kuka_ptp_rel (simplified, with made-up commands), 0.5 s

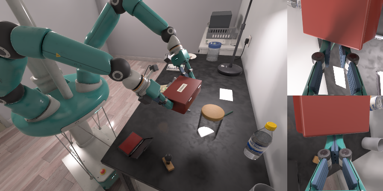R joints -31 55 77 -17 18 120, 625 172 225, 48 47 -74, 83 3 56, 0. L joints 24 26 94 31 25 31, 613 379 231, 64 -22 -74, -76 -3 -65, 14. Torso joints 493. Camera 826 -165 579, -55 57 -61, 77 64 -10

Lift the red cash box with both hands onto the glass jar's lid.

R: PTP_REL {A1 1.26, A2 3.78, A3 -6.00, A4 1.34, A5 -1.67, A6 -3.86}
R: GRIP(0.2)
L: PTP_REL {A1 -1.50, A2 4.91, A3 -8.89, A4 -7.20, A5 1.97, A6 7.76}
